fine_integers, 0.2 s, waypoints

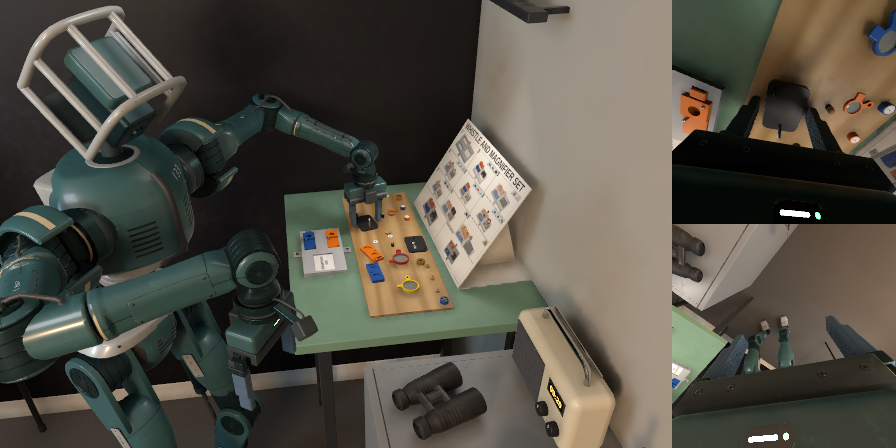R 495 -223 260, 0 0 -100, 0 -100 0, 110. L 311 572 23, 0 0 -100, 70 71 0, 64. Base. Camera 871 -718 904, -38 75 -54, 90 43 -4
49482,-22274,25986,-31414,3,-6,11000,31065,57163,2326,-11934,-29030,-20,6405,0,0,0

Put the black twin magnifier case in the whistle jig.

49478,-22281,25988,-31413,5,-7,11000,31065,57163,2326,-11939,-29031,-20,2405,-2,16,2
